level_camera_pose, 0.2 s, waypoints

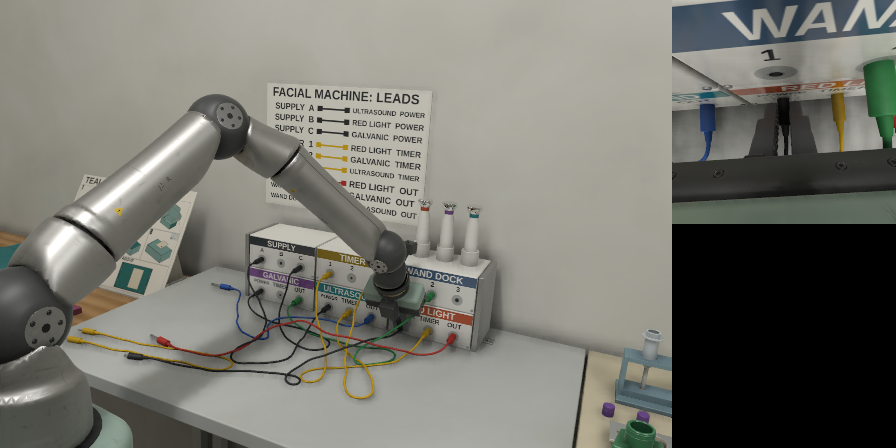R 157 475 1065, 26 83 49, 89 -1 -45, 10. Base. Camera 509, 1 25 97, 100 -4 0
R539619516526583549589499455010 B500500500

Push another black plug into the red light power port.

R539618516525583550589499455023
